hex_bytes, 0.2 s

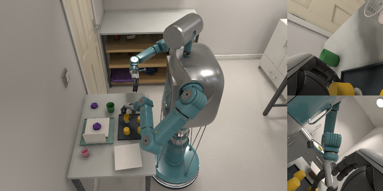R -66 961 1035, -9 78 -62, 12 -61 -78, 57, tips 15 11 125, 21 83 126, 4 83 125. L -119 1062 879, -31 93 -19, 72 10 -69, 34, tips 15 -20 124, 21 -70 125, 3 -69 126. Base. Camera 1118, 0 70 71, 100 1 0

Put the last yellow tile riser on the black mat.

80080080080080080067A80080080080080080080080080080C7FF83180881F7FBCC2800800800800800800800800800800800800
